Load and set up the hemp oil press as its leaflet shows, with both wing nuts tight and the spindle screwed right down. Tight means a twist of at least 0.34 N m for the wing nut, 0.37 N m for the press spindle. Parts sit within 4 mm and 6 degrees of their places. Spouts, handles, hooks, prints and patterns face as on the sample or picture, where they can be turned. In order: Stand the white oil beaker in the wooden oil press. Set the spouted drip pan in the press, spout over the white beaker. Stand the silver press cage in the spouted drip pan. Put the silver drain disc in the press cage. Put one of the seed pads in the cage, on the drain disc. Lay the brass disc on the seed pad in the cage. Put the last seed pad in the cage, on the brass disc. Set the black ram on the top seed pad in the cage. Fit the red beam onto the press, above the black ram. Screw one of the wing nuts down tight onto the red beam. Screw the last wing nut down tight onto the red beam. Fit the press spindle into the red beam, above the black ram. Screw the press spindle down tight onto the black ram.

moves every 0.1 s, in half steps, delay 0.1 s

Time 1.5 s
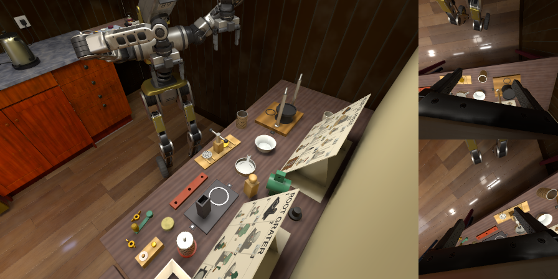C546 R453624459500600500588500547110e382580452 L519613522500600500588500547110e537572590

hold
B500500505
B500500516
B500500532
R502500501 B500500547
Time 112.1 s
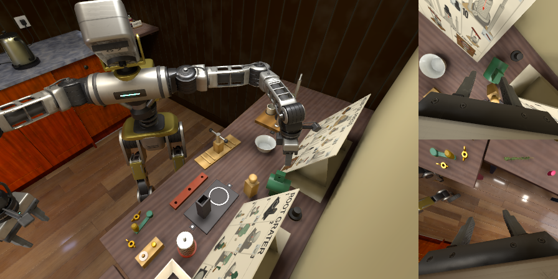C546 R371653308500600500490500400063e326602364 L570662378514599497481500402052e548613450

L538518386497532495497
L537524396497534495500
L530546419497532495500
L522568444497532495500
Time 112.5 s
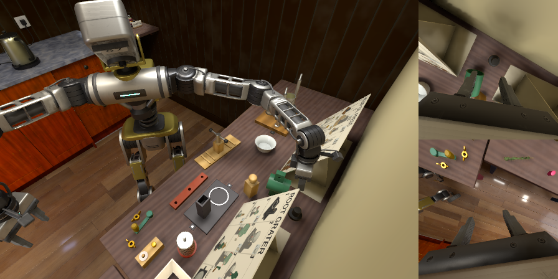C546 R371653308500600500490500400063e326602364 L579667350514599491454499411049e546618425

L515588471497528495500
L509596490497524495500
L506586500497516495500
L504566501497510497500
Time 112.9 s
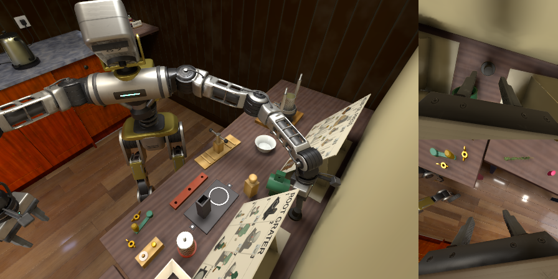C546 R371653308500600500490500400063e326602364 L581687344515598487437500422049e542625416

L502542501
L501524503
L499510502
L500504500
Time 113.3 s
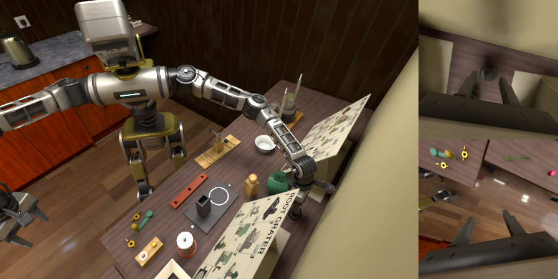C546 R371653308500600500490500400063e326602364 L581695345515598486435499424049e541629416

hold
hold
L500500500
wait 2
L501510496502500501500
L500520494503500499500
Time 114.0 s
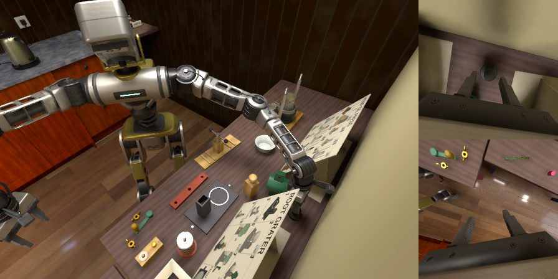C546 R371653308500600500490500400063e326602364 L581695344516598486435499424049e541629416

L498526493
L499526496
L501520498
L501512498
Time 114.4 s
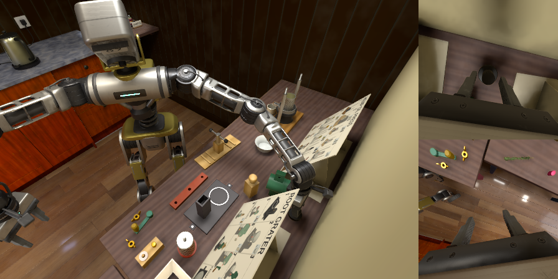C546 R371653308500600500490500400063e326602364 L581700343516598487435500424049e539631413

L500506500
hold
hold
L500500500500500500474
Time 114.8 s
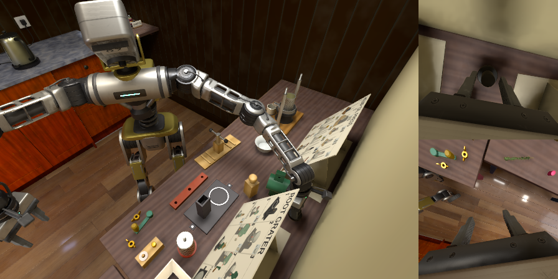C546 R371653308500600500490500400063e326602364 L581702343516598487435500424049e538632412

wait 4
L500500500500500500492
hold
hold
L500478500
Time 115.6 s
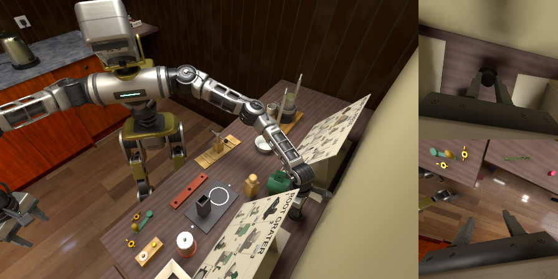C546 R371653308500600500490500400063e326602364 L581702343516598487435500424029e538632412

L500454500502502501500
L501420498500504500500
L499396497498506499500
L501380498500508500500
